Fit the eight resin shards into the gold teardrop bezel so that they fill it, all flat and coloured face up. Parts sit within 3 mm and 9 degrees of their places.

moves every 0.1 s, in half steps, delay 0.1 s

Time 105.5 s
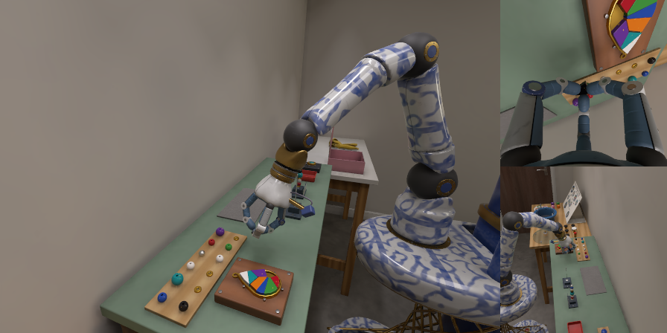C519 R507584368465593491418465455012t500486633i512507633m489507633e594483399

R524516424521442464500
R518518446516458468500
R512520468510474478500
R506522482505488487500m503496497
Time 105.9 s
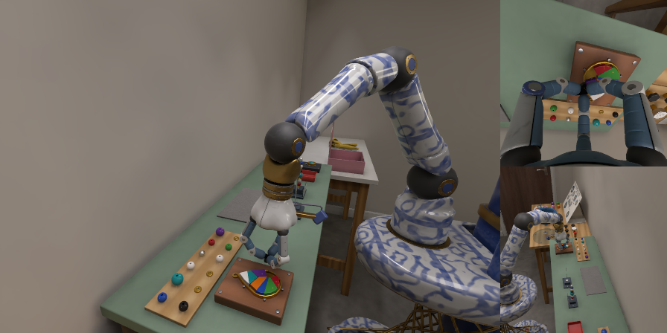C519 R513587351494600497442494419012t500486633i512507633m489507633e579491393

R503514495503496495500
hold
hold
hold
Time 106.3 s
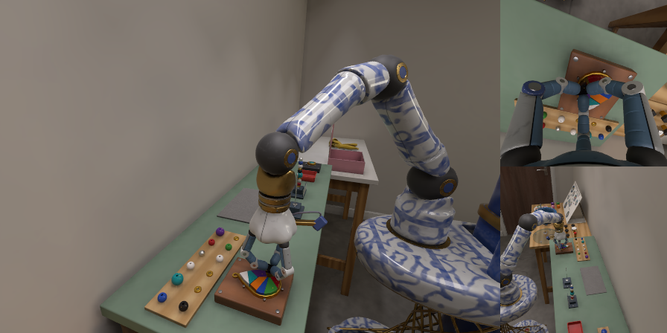C519 R514590349500600500447500415012t500486633i512507633m488507633e575495391

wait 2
R500504500
R500508500
R500510500
R499506497
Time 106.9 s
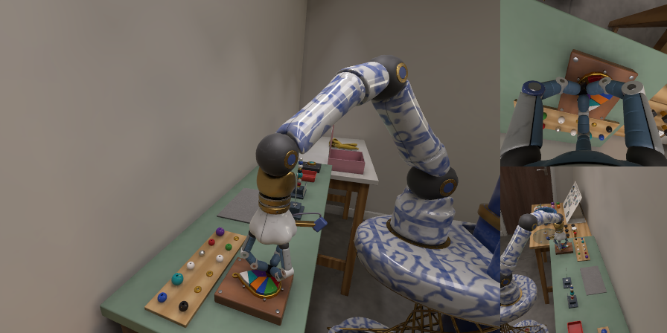C519 R514591349500600500447500415012t500486633i512507633m488507633e575495391

R499502495
hold
R499500497
R500502500
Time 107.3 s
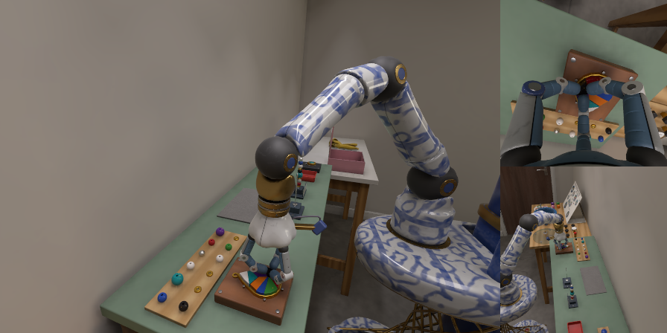C519 R514592348500600500447500415012t500486633i512507633m488507633e574495390

R500504500
hold
R502502501
R502506501
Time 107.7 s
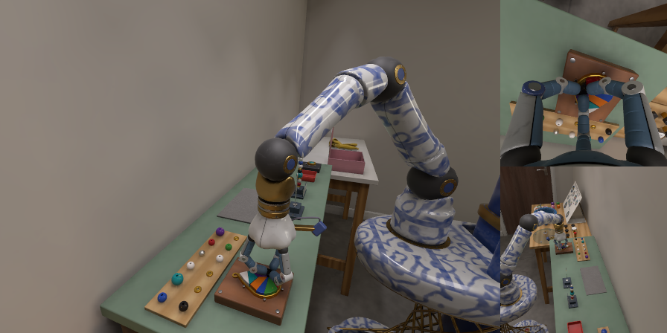C519 R514593348500600500447500415012t500486633i512507633m488507633e574496390

R502508501
R500498500
R500498500t500503498i498497498m503497498
hold
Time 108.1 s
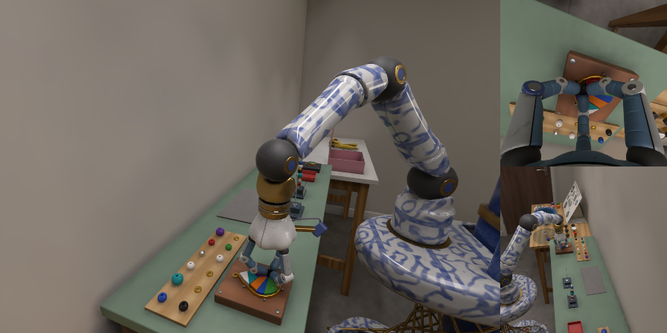C519 R514593348500600500447500415012t500485633i512507632m488506632e574496390

hold
hold
hold
R500498500t500503499i498498499m502498499
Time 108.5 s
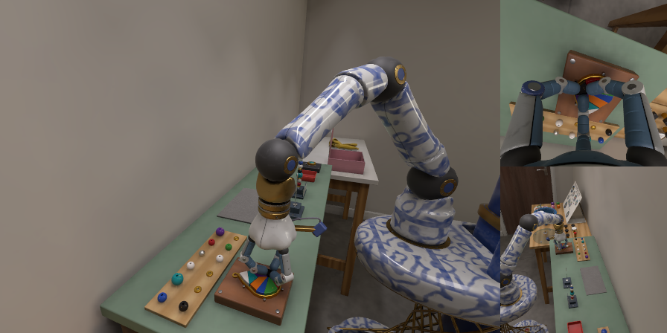C519 R514593348500600500447500415012t500485633i512506632m488506632e574496390

R500496500t500501500i500499500m501499500
R500494500t500499500i501500500m499500500
R500490500t500498500i501501500m498501500
R502482501t500497500i502502500
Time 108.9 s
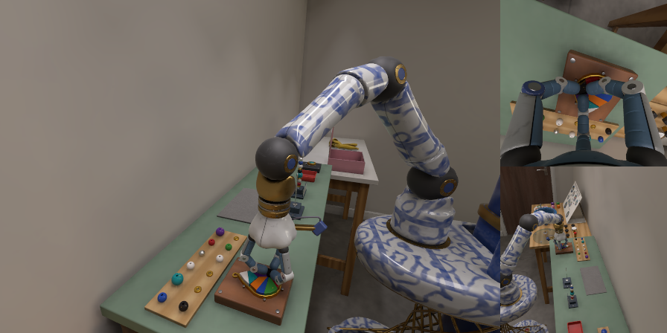C519 R514592348500600500447500415012t500485634i512506632m488506632e574495390

R502474501t500496499i504503500m496503500
R500474500m496503500
R499480502
R499488502
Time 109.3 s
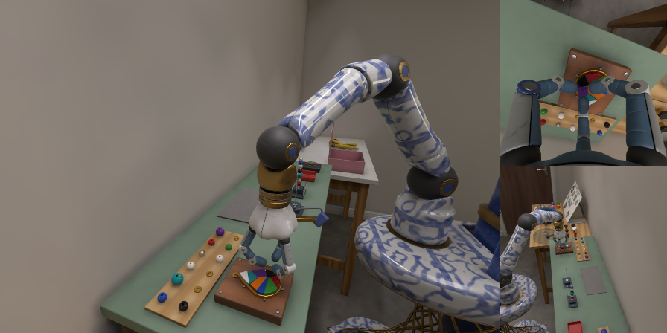C519 R514587348500600500447500415021t500481633i516509632m484509632e576494391

R500496500
hold
hold
R500482500499500502500t500498500i503502500m498502500
R502466501497500505500t500492500i508505500m493504500
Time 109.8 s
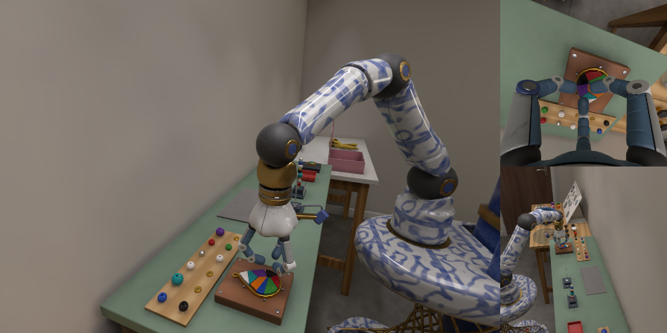C519 R514586348500600500447500415023t500481632i516509632m483509632e576494391

R502462501494500510500t500487501i512507501m489507501
R502466501492500514500t500486506i514509508m486508508
R502464501492500518500t500487510i513508511m488507510
R503462502491500520500m491505509
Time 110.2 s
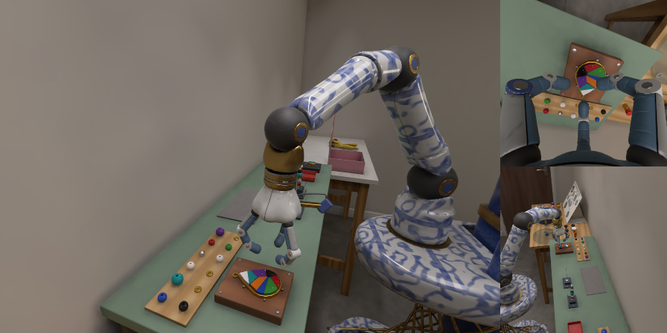C519 R514579348493600496447493416047t500468635i527516635m473516635e582489393

R503462502490500522500m496502504
R502464501489500523500t500498502
R502464501487500522500t500498501
R503466502488500521500t500499500
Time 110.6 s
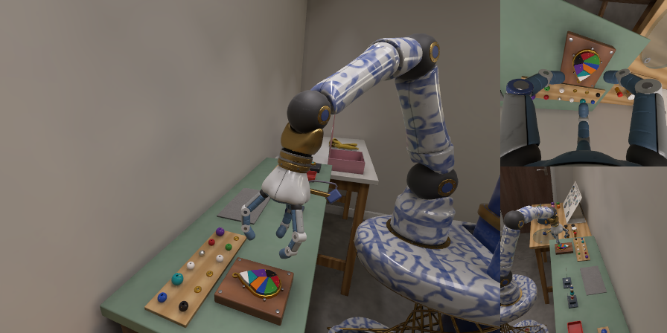C519 R514570348476596488449477417066t500460644i536521643m464520643e594483396

R503472502492500518500
R502478501493500517500
R500484500494500510500
R500488500496500507500
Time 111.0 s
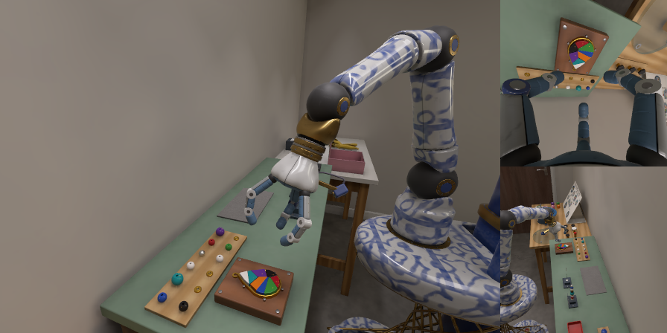C519 R514564348462591481454464419067t500459644i536521643m464520643e604479398

hold
hold
hold
hold
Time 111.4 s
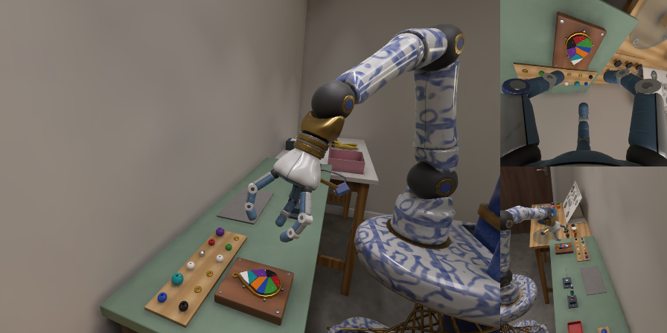C519 R514563348459589480455461420067t500459644i536521643m464520643e606478398

hold
hold
hold
hold
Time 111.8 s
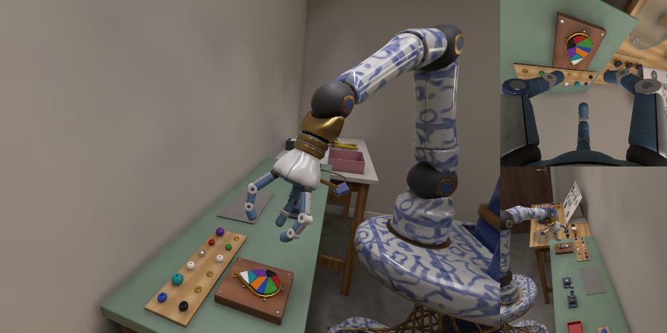C519 R514563348459589480455461420067t500459644i536521643m464520643e606478398

hold
hold
hold
hold
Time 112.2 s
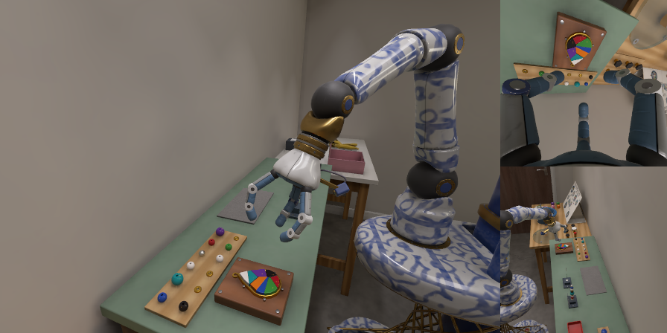C519 R514563348459589480455461420067t500459644i536521643m464520643e606478398

done
